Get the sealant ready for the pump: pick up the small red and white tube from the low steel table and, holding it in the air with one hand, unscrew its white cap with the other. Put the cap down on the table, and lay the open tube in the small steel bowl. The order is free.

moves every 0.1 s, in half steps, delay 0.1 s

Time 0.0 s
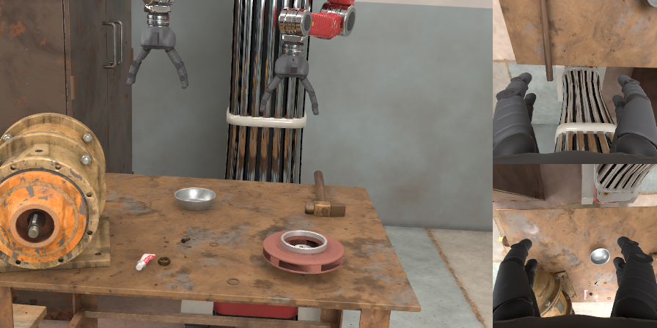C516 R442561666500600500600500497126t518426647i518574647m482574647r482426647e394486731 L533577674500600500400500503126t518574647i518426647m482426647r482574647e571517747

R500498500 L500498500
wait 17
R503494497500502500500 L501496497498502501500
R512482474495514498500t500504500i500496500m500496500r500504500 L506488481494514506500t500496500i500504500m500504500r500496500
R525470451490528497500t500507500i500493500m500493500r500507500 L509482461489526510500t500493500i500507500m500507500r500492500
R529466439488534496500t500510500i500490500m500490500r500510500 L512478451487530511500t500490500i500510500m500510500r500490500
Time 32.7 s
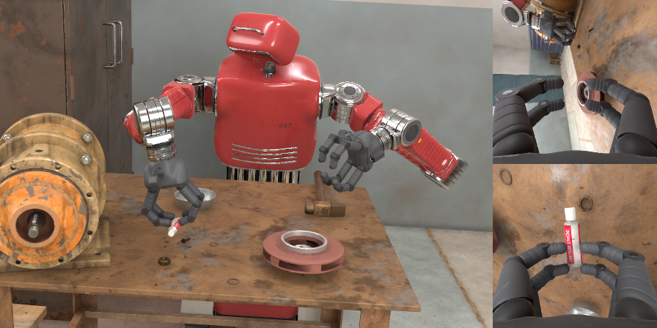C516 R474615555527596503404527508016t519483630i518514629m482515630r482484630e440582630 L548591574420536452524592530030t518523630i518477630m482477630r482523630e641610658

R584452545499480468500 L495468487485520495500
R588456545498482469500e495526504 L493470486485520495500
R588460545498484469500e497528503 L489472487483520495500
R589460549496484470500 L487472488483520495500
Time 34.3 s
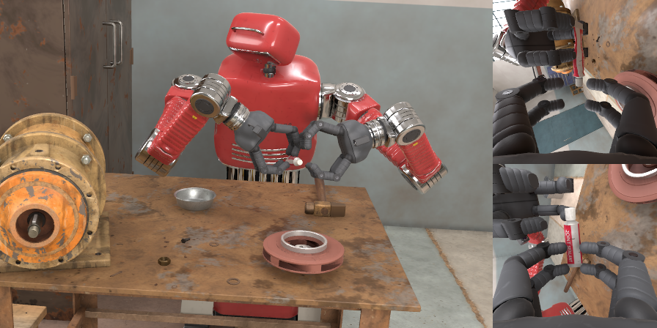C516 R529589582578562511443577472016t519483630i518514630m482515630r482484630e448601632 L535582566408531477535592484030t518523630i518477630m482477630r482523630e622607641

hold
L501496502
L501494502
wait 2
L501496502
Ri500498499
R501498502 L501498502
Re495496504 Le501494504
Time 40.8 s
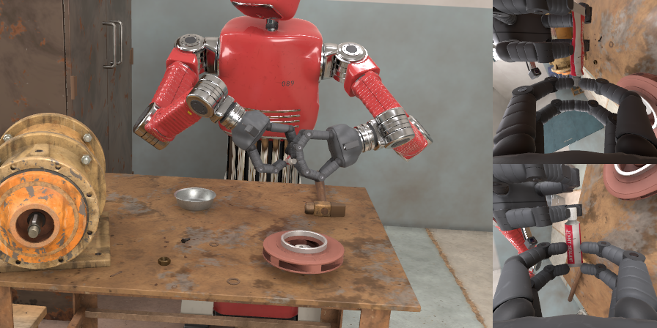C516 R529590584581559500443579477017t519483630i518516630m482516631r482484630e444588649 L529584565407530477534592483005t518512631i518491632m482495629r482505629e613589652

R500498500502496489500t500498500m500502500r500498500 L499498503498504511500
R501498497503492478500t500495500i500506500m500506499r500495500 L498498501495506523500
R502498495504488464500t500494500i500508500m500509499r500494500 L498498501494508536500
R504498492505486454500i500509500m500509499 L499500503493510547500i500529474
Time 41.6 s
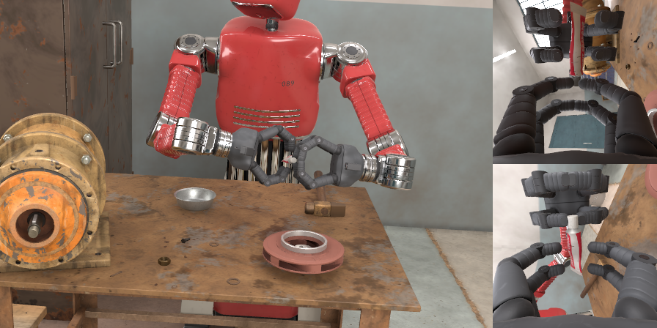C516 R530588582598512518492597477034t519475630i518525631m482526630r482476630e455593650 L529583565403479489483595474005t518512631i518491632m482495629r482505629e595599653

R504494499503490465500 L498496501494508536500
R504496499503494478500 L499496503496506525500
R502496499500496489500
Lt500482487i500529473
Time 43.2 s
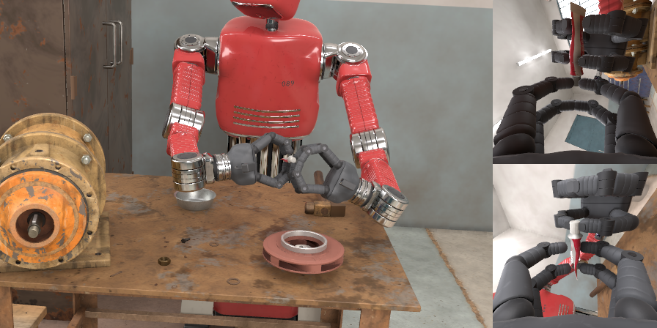C516 R530587582596490528516596479014t519483631i518513631m482514631r482487631e462585646 L529583565410457495460587472005t518512631i518491632m482495629r482505629e587596649

Rt500504500i500501499m500495500r500506500
Rt500504500m500495500r500506500 Lt500482488i500530472
Rt500505500m500499500r500502500
Rt500505500m500500499r500500499
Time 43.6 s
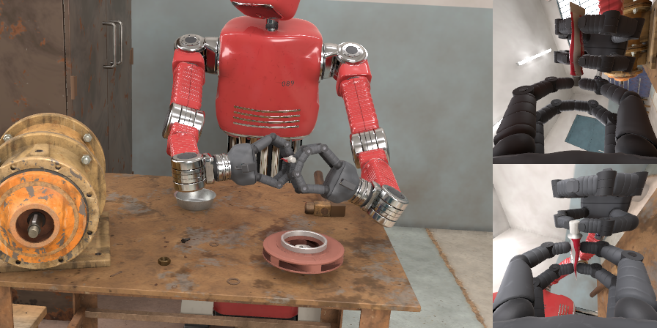C516 R530587582596490528516596479010t519489631i518514631m482509632r482492632e462585646 L529583565410457495460587472005t519512631i518491632m482495629r482505629e587596649

Rt500503497i500493496m500492495r500508495
Rt500509492i500482489m500481487r500518487
Rt500515487i500474481m500473479r500526479
Rt500516487i500474481m500472478r500527478
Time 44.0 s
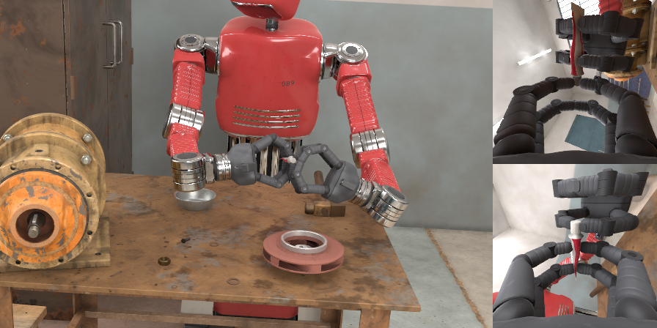C516 R530587582596490528516596479006t519491630i518513630m482509631r482493631e462585646 L529583565410457495460587472005t519513632i518492632m482495629r482505629e587596649

hold
Ri500475482
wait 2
R498496501499502504500 L501496502501498496500
R498496501498504511500 L501496502500498489500
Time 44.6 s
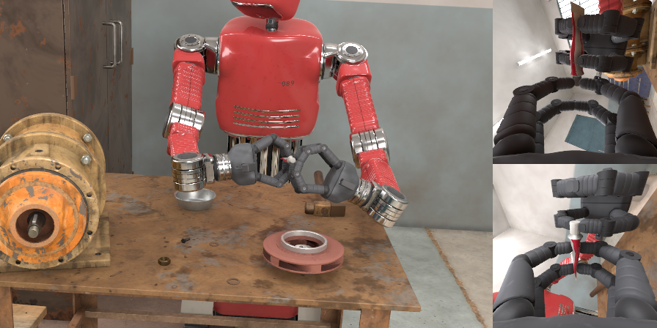C516 R530587582596490528516596479004t519491629i518512629m482509631r482493630e462585646 L529583565410458495461588472005t519513632i518492632m482495629r482505629e587596649

R501496502496504514500 L503496503502498487500e527506510
R501496502497504516500 L503496503503496484500
R501496502496506518500 L501498504503494480500t500480485i500528473
R499496503495506521500 L501498502503494478500
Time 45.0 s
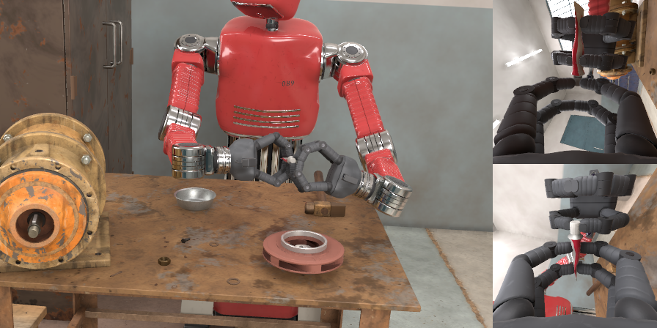C516 R530588582597502525504597477004t519492629i518512629m482509631r482493630e459588648 L529583565406468492471592473005t519514633i518493631m482495629r482505629e592598651

R499496503495508527500 L503498501505494473500
R500494500495510534500 L503496501505492466500i500527476
R501494502494510536500t499515490m500472477 L503494503504490464500
R501494502492508537500e471484495 L503494503506490462500
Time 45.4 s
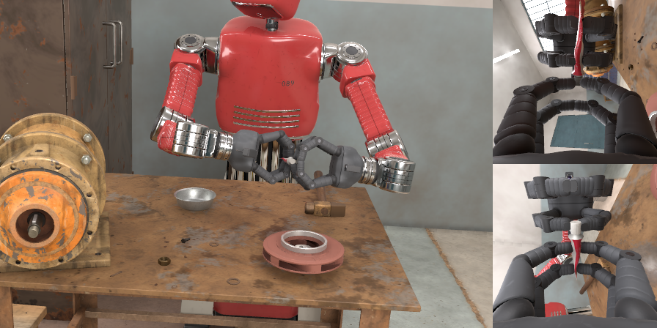C516 R530588581595524519482595474004t519492629i518512630m482509631r482493630e454589648 L529583565402490486493597475005t519514633i518493629m482495629r482505629e600599654

R499494503491508535500 L503496501506492462500t499479483i500526478
R499494503492510537500 L501496502506492464500i500525480
R501498502494510536500 L499492503505492466500t500480485i500519490m500526480r500474480
R503500501494508536500 L499490503504492464500t501487490i500504507r500475481
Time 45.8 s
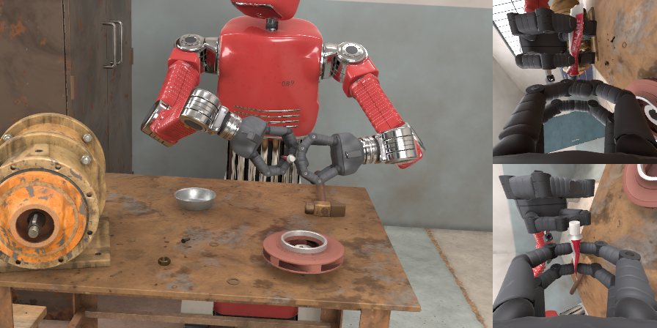C516 R530589581585552510452583472004t518491629i518511630m482509631r482493631e449584647 L530584565404520479525595481000t517504627i518513612m482495629r482505629e611592653

R503496501495506529500 L501494502505492471500t501488491r500474481
R501496502496504514500 L499496503504496486500t500486489i500503506m500527478r500473479
Lt500485488i500503505
Lt500486489i500501506m500524481r500476481
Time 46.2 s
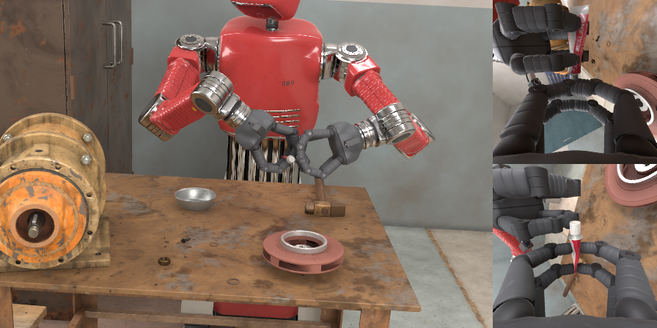C516 R529589581577563506440575471004t518492629i518512630m482509631r482493631e448581645 L530584565409534476538591484000t518504630i518513614m482495630r482505630e614587652

Lt501491492i500496509m500518487r500482487
R501496502500500500500 L501496502t501494495i500492512m500513492r500488492
Lt500497497i500490513m500508495r500492495
Lt500500499i500487514m500504497r500497497
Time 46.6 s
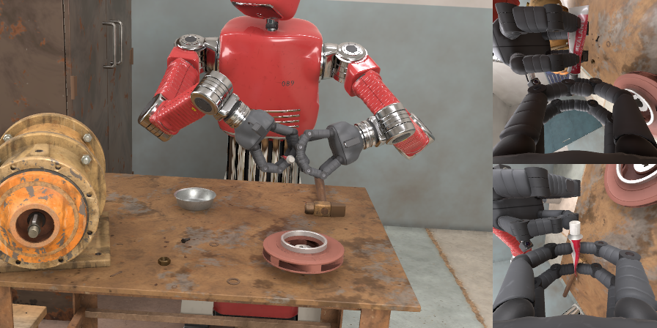C516 R529589581577563505440575472004t518491629i518511630m482509631r482493631e448581645 L530584565409533476538591484000t519504630i518512615m482495631r482505630e614587652

Rm500471476r500527477 Lt500502500i500485515m500500499r500500499
R501496502 Lt500501499i500486514
Lm500501498
Li500489510m500502498r500498498
R505496502499500498500 L503496503t500502498i500486511m500499499r500501499
R510496503501500496500 L511494507499500503500t500508500i500479513m500491501r500509501
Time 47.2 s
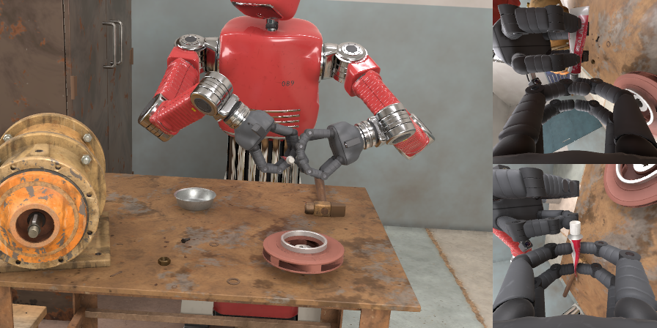C516 R529589581577563505440575472004t518491629i518511630m482509631r482493631e448582645 L530584565409533476538591484000t518505631i518510616m482493630r482506630e614587652

R508496504503498490500 L511496507499502509500t500512500i500475514m500486501r500515501
R503498501503496484500 L505498502497504516500t500510500i500476512m500487501
R498498501505494471500 L500500500495508529500t500506499r500508500
R498496501506490458500 L502502499492510543500m500497500
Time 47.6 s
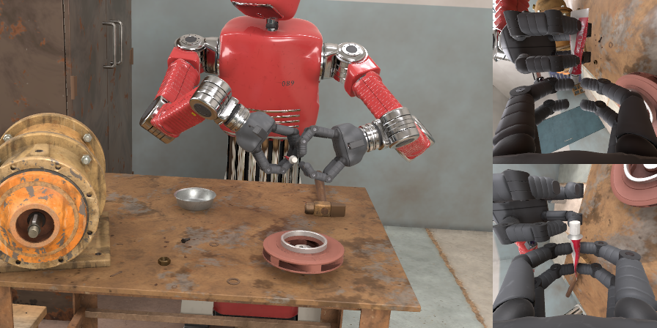C516 R531589581582557507446580472004t518491629i518511630m482509631r482493631e449583646 L532583566407527477531593483013t518517632i518488629m482482631r482518631e614590653

R500498500508488451500 L502506499490512550500t500501499r500501500
R501498502510488450500 L500504500490512550500i500499500m500501500r500499500
R499496503510488450500 L498502501490512550500
R501496502509488448500 L497504499491512552500
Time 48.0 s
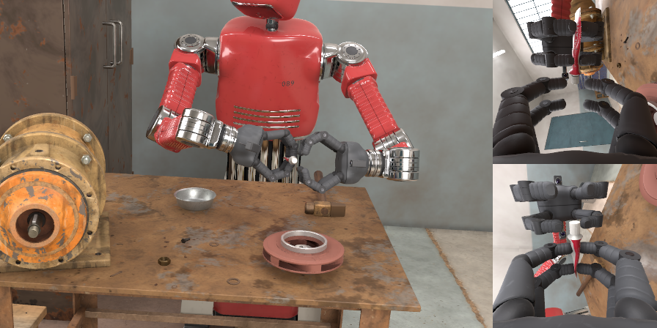C516 R531588581595526517479594474004t518491629i518511630m482509631r482493631e453590649 L532584565401493485497597476022t518519631i518481631m482479631r482521631e603599655

R501498502508490457500 L495502498492510543500
R501498502505492466500 L494498500494508532500m500501500r500499500
R501494502502494480500 L494494502497506520500
hold
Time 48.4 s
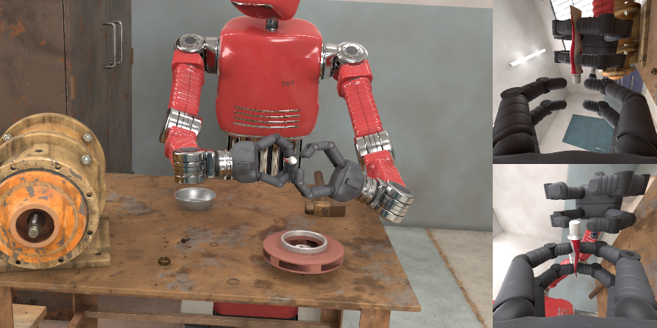C516 R531587582596490526515597480004t518491629i518511630m482509631r482493631e462587647 L531584565409459495462588472022t518519631i518481631m482480631r482520630e588596649

R499496503500500500500
R501498502500500500500
R501498502
Rt501515490m500471475 Lt500499500m500501500r500499500
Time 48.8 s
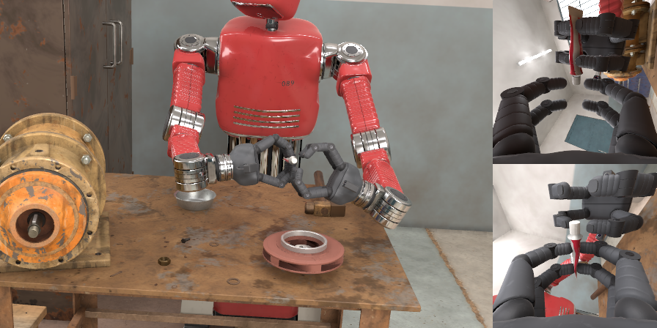C516 R531587582596489526516597480004t518491629i518511630m482509631r482493631e462587647 L531584565410457495460587472022t518519631i518481631m482481631r482519630e587596649

L494494502
L488492502
L490492501
hold
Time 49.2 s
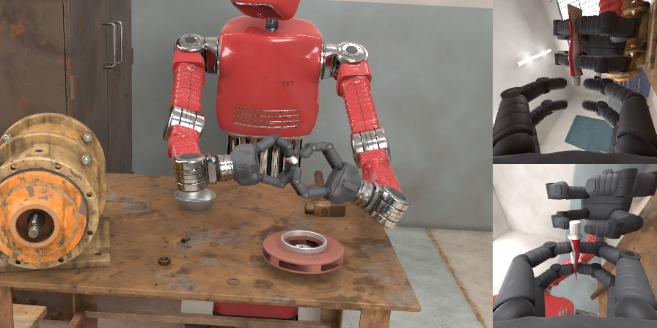C516 R531587582596489526516597480004t519491630i518511630m482509631r482493631e462587647 L530583565410458495460587472021t518519631i518481631m482482631r482518630e587596649

hold
L499496503t500499500i500501500m500501500r500499500
Lt500496500i500505500m500505500r500496500
Lt500495500r500495500
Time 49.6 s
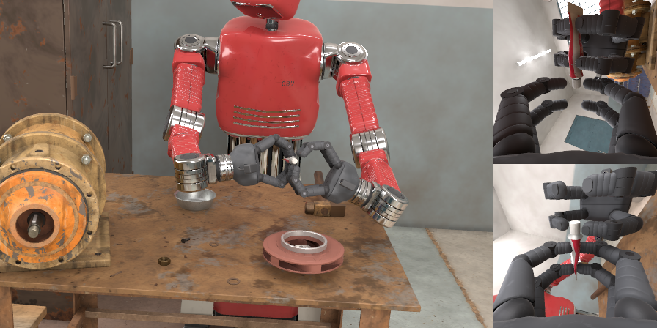C516 R531587582596489526516597480004t519491630i518511630m482509631r482493631e462587647 L529583565410458495460587472021t518518631i518481631m482482631r482518630e587596649

Li500505500m500505500r500495500
Lt500497500i500505500m500505500r500495500
Lt500502500i500505500m500505500r500495500
Li500505500m500505500r500495500
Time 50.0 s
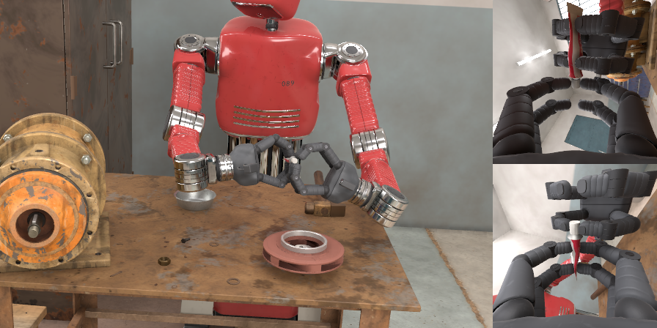C516 R531587582596489526516597480004t519491630i518511630m482509631r482493631e462587647 L529583565410458495460588472010t518514631i518488631m482488631r482512630e587596649

Li500503500m500505500r500495500
Li500500499m500505500r500495500
Lt500498500i500501499m500502500r500498500
Lt500492496i500510494m500508494r500492495
Lt500486491i500520487m500517486r500483487
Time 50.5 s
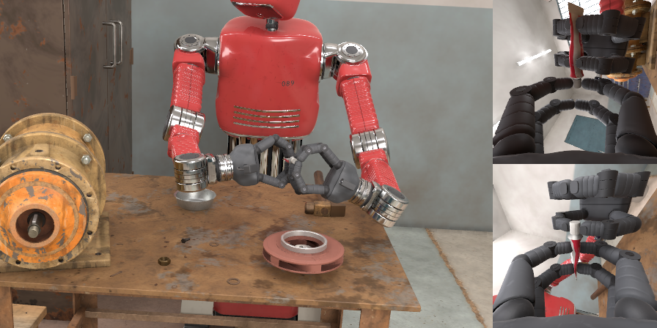C516 R531587582596489526516597480004t519491630i518511630m482509631r482493631e462587647 L529583565410458495460587472010t518516631i518490631m482493631r482507631e587596649

Lt500481487i500527479m500525478r500476479
Lt500483488m500524480
Lt500482488i500527479m500525480r500475480
hold
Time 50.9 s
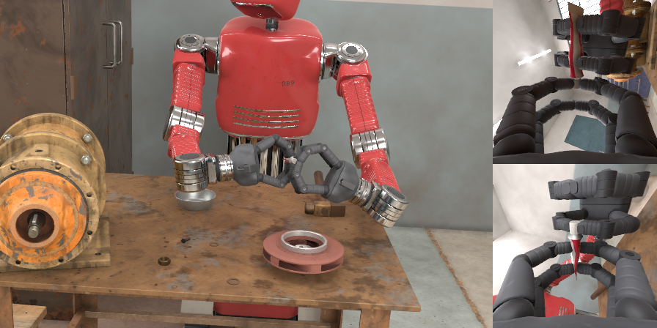C516 R531587582596489526516597480004t519491630i518511630m482509631r482493631e462587647 L529583565410458495460588472005t518512630i518491630m482495629r482505629e587596649

Li500528478r500476481
hold
R501496502499502504500 L501496502499498496500
R501496502499502509500t499514491m500471474 L501496502501496491500
R501496502498502513500 L501496502502496487500
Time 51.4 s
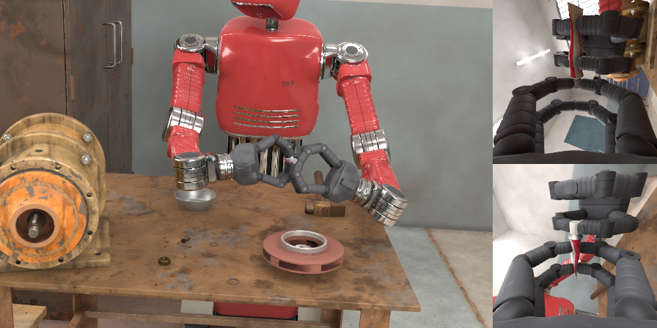C516 R531587582596491526514597480004t519491630i518511630m482509631r482493631e462588648 L529583565409459494462588472005t518512630i518491631m482495629r482505629e587597650

R501496502497504516500 L500496500503496484500
R499496503496506518500 L499496503502496482500e531506510
R501496502495506523500 L501498502503494478500
R501496502495506527500 L501496502505492473500
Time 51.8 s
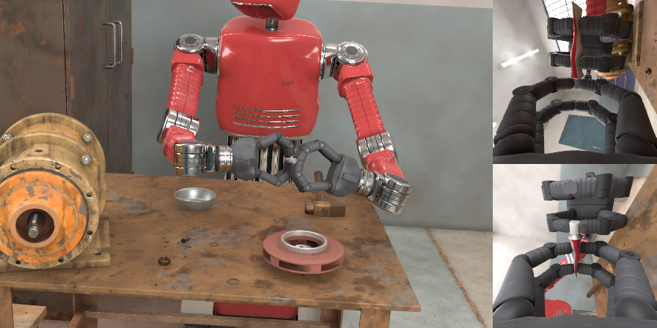C516 R531588582597504523501597478004t518491630i518511630m482509631r482493631e458590649 L529583565405471491474593473005t518512630i518492631m482495629r482505629e593599652

R499496503492508532500 L501496502505492466500
R501496502492510537500 L501496502504492464500
R501496502494510536500 L500496500505492466500
R501494502493508534500 L501494502507492466500
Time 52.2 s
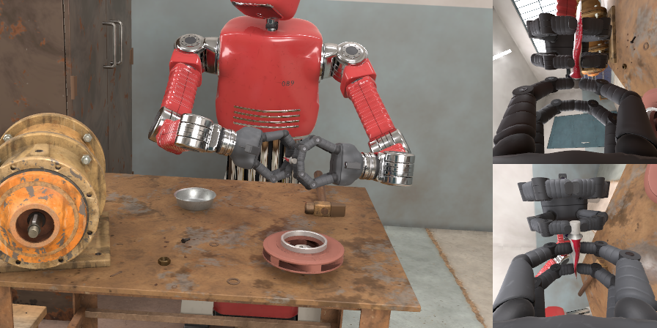C516 R531589581593533515472592474004t518491630i518511630m482509631r482493631e452589648 L529584565401499484503597477004t518512630i518491631m482495629r482505629e604597654

R499494503493508534500e477476489 L501494502506490464500
R501496502492510537500 L501494502506490464500
R498496501492510537500 L500496500506492464500
R498494501493508534500 L500496500504492464500
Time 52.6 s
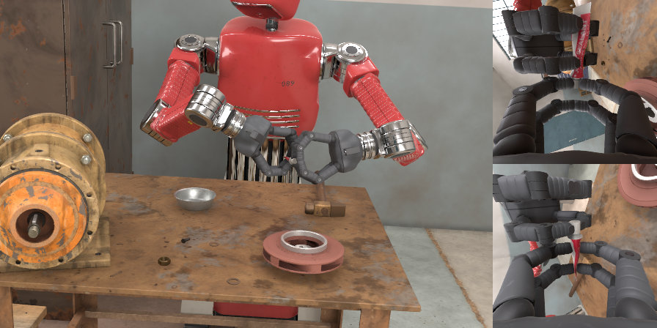C516 R531589581584554508450582473004t518491630i518511630m482509631r482493631e449585647 L529584565405523478527595482004t518512630i518491631m482495629r482505629e610592653

R499496503494508536500 L501494502504492464500e523450486
R501496502494508536500 L501496502506492464500t501483488i500528476
R501494502492510537500 L500494500506490464500
R499496503491510535500 L501496502506490464500
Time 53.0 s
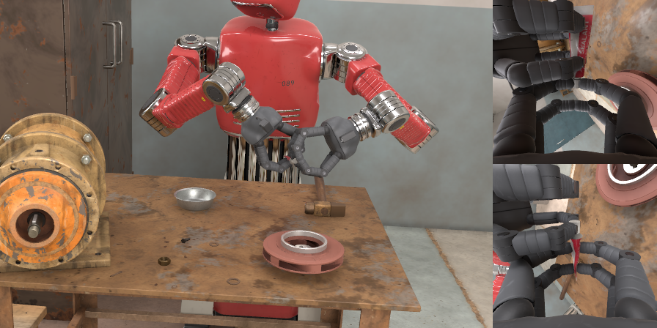C516 R531590581566575501428564473004t518491630i518511630m482509631r482493631e449577644 L530585565416548474552584488004t519512630i518492631m482495629r482505629e615582650

R498496501493508534500 L501496502506492464500
R498494501494508532500 L499494503506494468500
R498496501494508525500 L499496503504494475500
R498496501496504514500 L501496502504496486500
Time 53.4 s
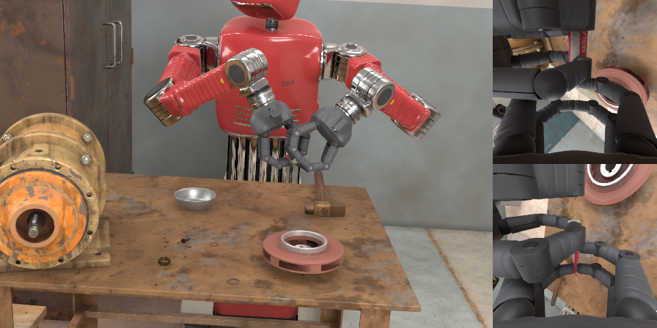C516 R530590581546589494413543476004t518491630i518511630m482509631r482493631e452570641 L530585565433568472572569495004t520512630i518492631m482495629r482505629e614572646

R498496501498502505500
hold
hold
R498496501499500498500 Lt499485490i500525480m500521484r500479484
R499496503501500496500t500516489i500477482 L501496504499502504500t499493496i500512493m500510494r500490494
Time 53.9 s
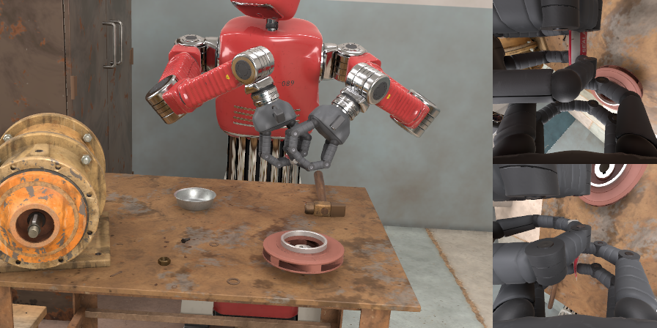C516 R530590581541591492411539476004t518491631i518511630m482509631r482493631e454568641 L530585565436571472575566497004t520512630i518492631m482495629r482505629e613570645

R499496503502498489500 L501498504498504511500t500501500i500501500m500501500r500499500
R500496500503496478500 L501498502497506520500i500499500m500499500r500501500
R500496500504492464500 L500500500495508534500t500501500
R499494503508488451500 L501500502492512549500t500501500i500500499m500500499r500500499
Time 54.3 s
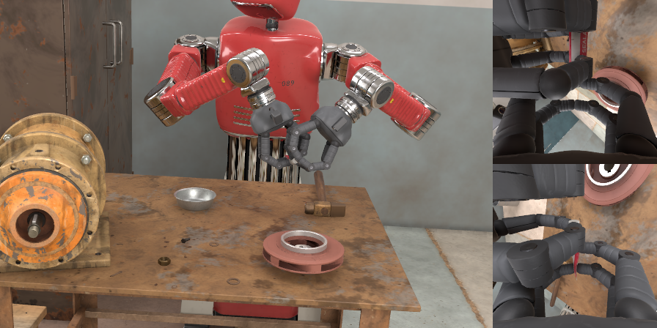C516 R530590581549587495415546475004t518491630i518511630m482509631r482493631e452571642 L530585565430566472570571494007t520513630i518490632m482494630r482506630e614573646

R501496502508488446500 L501500502490514555500t500503500i500499499m500499499r500501499
R500496500508488446500 L502498499490512555500t500507500i500495499m500494500r500506500
R498496501508486446500 L502498499490512555500t499507500i500492498m500490500r500510500
R499498503508486446500 L503500501488512557500t499504500i500492498m500491501r500509501
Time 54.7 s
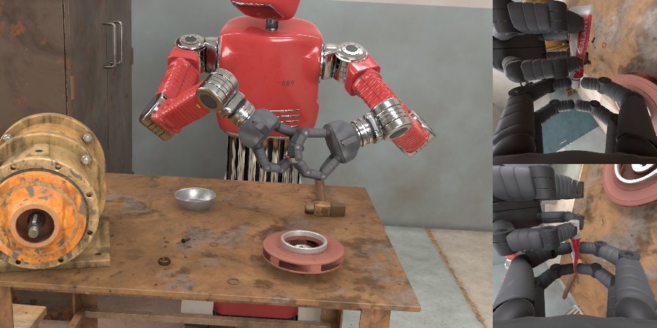C516 R531589581578562505441576472004t518491630i518511630m482509631r482493631e449582646 L529584565409534477538591485013t520516630i518487631m482492629r482508629e613587651

R501498502509488448500 L501500502488512557500t499500500i500496499m500494501r500506501
R501498502510488445500 L500498500490514556500t500498500i500500501m500497501r500503501
R501498502510488445500 L500496500490514555500
R501498502508486446500 L498500501489512553500
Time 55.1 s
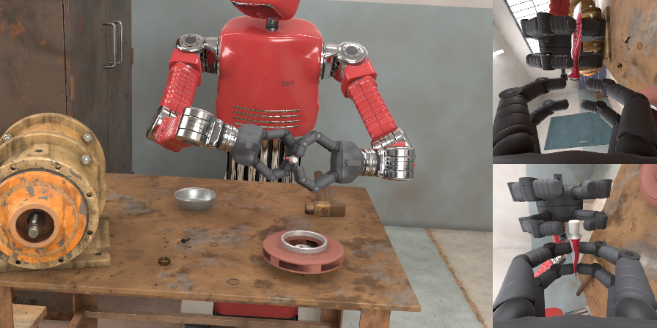C516 R531588582596520518484596475004t518491630i518511630m482509631r482493631e455590649 L529583565402487487491596475022t519519630i518481630m482483630r482517630e598599653

R501496502508488457500 L498500501493510545500i500501500
R501496502505492466500 L499496503494508536500
R501496502502496482500 L499496503496504518500
hold
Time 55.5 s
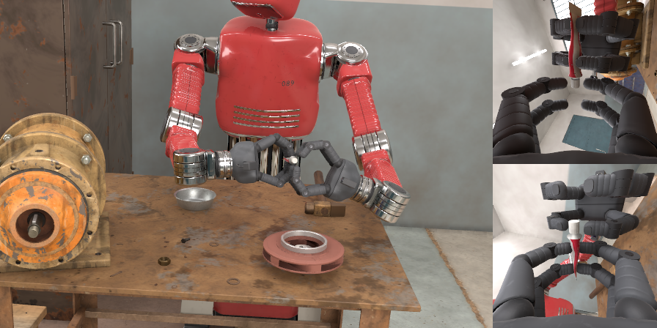C516 R531587582596492525514597480004t518491630i518511630m482509631r482493631e461588648 L529583565409459494462588472021t519519630i518482631m482483631r482518630e588597650

hold
hold
R501498504 Lt500498500i500502500m500502500r500499500
R503498503503500501500 Lt500495500i500505500m500505500r500495500
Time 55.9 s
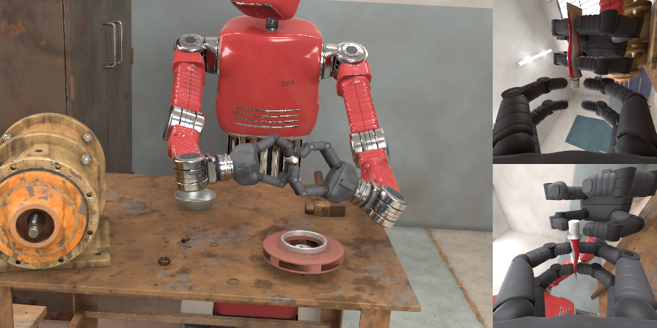C516 R531587582596489526516597480004t518491630i518511630m482509631r482493631e462587647 L529583565410457495460587472021t519519630i518482631m482483631r482518630e587596649

Li500505500
R501496502 Lt500496500i500505500m500505500r500495500
L501496502t500497500i500505500m500505500r500495500
Lt500497500i500505500m500505500r500495500
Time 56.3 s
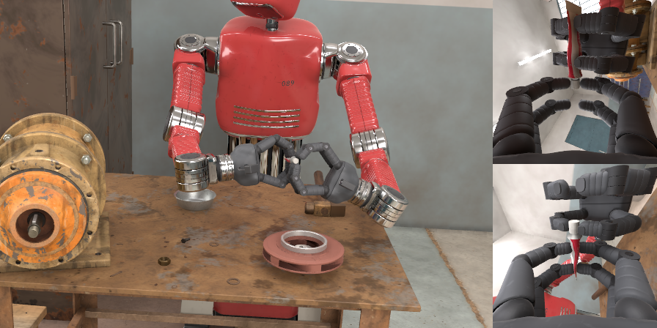C516 R532587582596489526516597481004t518491630i518511630m482509631r482493631e462587648 L529583565410457495460587472011t519514630i518487631m482487631r482513630e587596649

Lt500502500i500500499m500505500r500495500
Lm500505500r500495500
Lm500505500r500495500
Lt500495498i500508497m500505497r500495497
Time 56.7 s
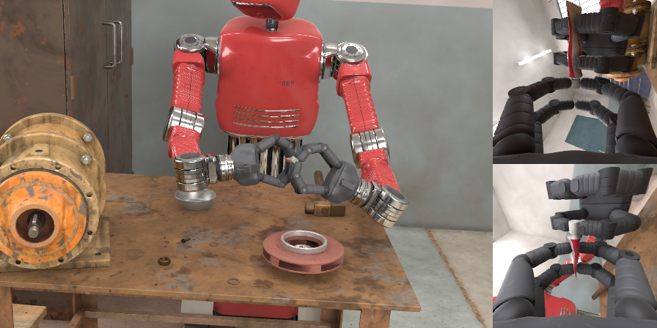C516 R531587582596489526516597481004t518491630i518511630m482509631r482493631e462588648 L529583565410457495460587472011t519514631i518487631m482493631r482508630e587596649

Lt500487493i500518489m500515488r500486489
Lt500482488i500526481m500523479r500477480
Lt499482488i500526480m500524479r500476480
Li500527480m500524481
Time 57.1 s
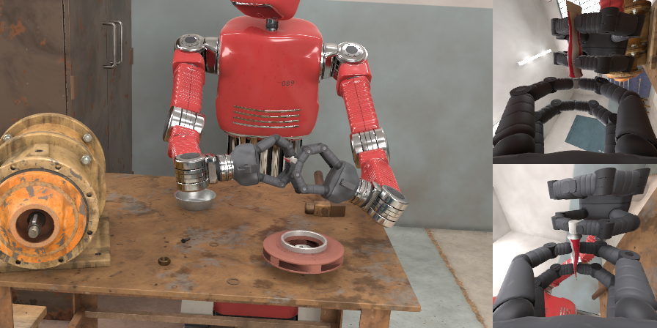C516 R531587582596489526516597481004t518491630i518511630m482509631r482493631e462588648 L529583565410457495460587472005t519511629i518490629m482495629r482505628e587596649

R501496502498502507500 L501496502502498493500
R501496504498504518500 L503496501502496482500e534516513
R501496504494506530500 L503496503505492471500t501483489
R499496503493510541500e457508505 L503494501507490459500
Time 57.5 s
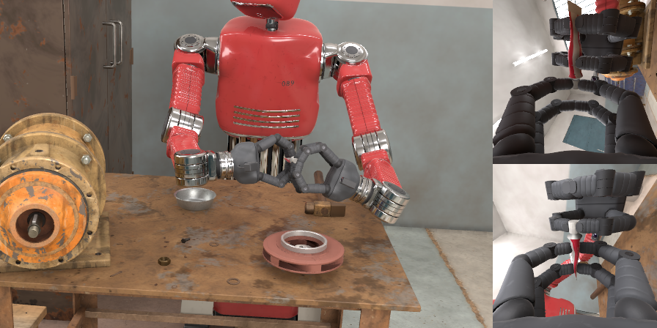C516 R532588582597495525510598481004t518491630i518511630m482509631r482493631e460589648 L529583565407463494466590472004t517511629i518490629m482495629r482505629e590598651

R499496503491512546500 L501492502507488455500
R499498503491512546500 L499494503507488455500
R501500502493512547500i499476483m499471474r499527477 L503496501509488454500
R501496502491512548500 L501492502509488452500
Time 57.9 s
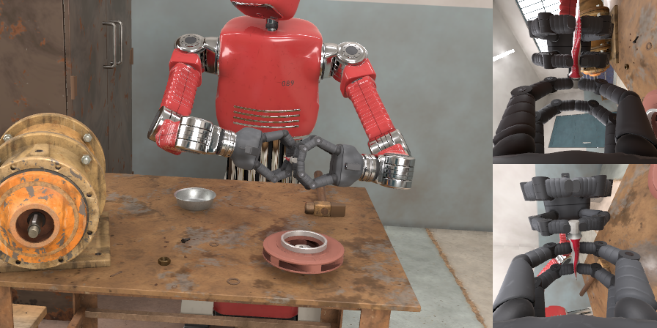C516 R532589582593533515472593475004t518491630i518511630m482509631r482493631e450588648 L529584565401499483503597477004t518511630i518490630m482495629r482505629e606596654

R499496503491512546500 L499492503507490453500
R498498501491512546500 L498492501507490455500e539440484
R498498501491512548500 L500492500509488454500e531436480
R501496502493512547500 L501492502509488454500e518436479
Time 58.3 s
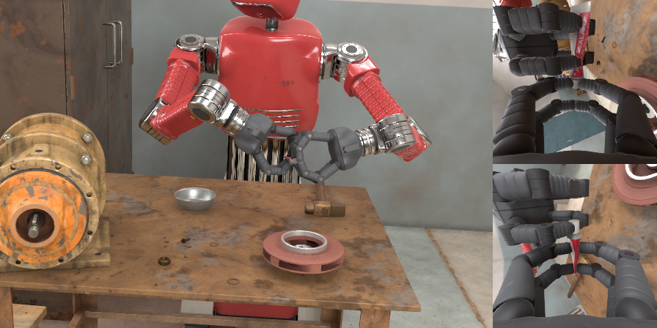C516 R531590581577563504440575473004t518491630i518511630m482509631r482493631e448580645 L529584565409534476538591484004t518511630i518491630m482495629r482505629e615585651

R501498502493512547500 L501494502509488452500
R501498502493510545500 L501492502507490455500
R498498501492510539500 L501494502508492461500
R498498501495508529500 L500494500506492470500
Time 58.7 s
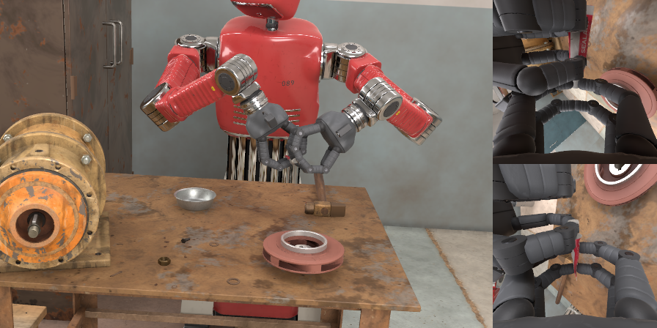C516 R530590581554584496418552476004t518491630i518511630m482509631r482493631e451572642 L530585565425561473565576492004t518511630i518491631m482495629r482505629e615574647

R498498501497504516500 L501494502502496482500
Li499527478
Rt501516489i499477484m499471474r499527477 L501496502
hold
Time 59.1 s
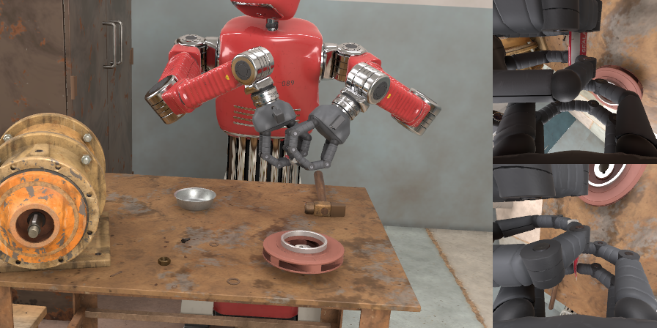C516 R530591581542591492411539477004t518491630i518511630m482509631r482493631e453568641 L530585565436571472575566496004t518510630i518490631m482495629r482505629e613569645

L501494502501500502500t500487491i499522484m500519486r500481487
Lt500495497i500509495m500507496r500493496
R499498503501500497500 L503496503499500504500t500501500i500501500m500501500r500499500
R501498504502498489500 L503496503498502511500i500499500m500499500r500501500
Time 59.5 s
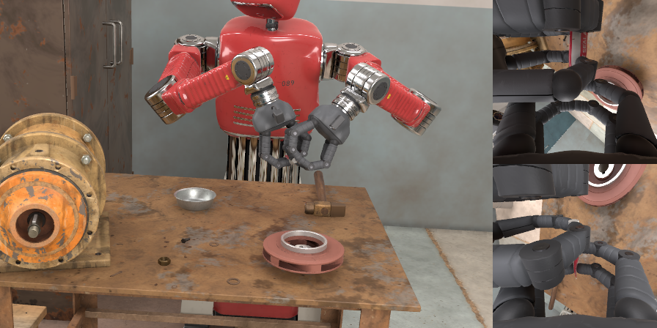C516 R530591581542590492411539477004t520491630i518511630m482509631r482493631e453568641 L530585565435571472575567496005t518511631i518490631m482495629r482506629e613569645

R501496504505496479500 L503498501497506520500
R501496502507492466500 L501500502495510534500t500501499i500500499m500500499r500501499
R501496502509488452500 L499500503493512547500t500503499i500498499m500498499r500502499
R501496502508488446500 L501500502491512552500t500507500i500493499m500492500r500508500
